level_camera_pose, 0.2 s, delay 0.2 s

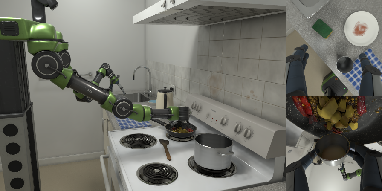R 215 458 1380, -24 58 78, -82 30 -48, 69, tips 0 -47 145, 12 41 146, -12 38 146. L -227 383 1938, 17 94 31, 87 0 -50, 126, tips 0 75 145, 12 -74 147, -12 -74 147. Camera 1467, 0 21 98, 100 0 0
R554615595476558578418530452069t500500500i500500500m500500500 L443596735517594531587500450126t500500500i500500500m500500500

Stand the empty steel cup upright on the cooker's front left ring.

R552610594481566573422536448055t500524497i500480497m500480496 L443596734517594531587500450101t500483501i500518501m500518501
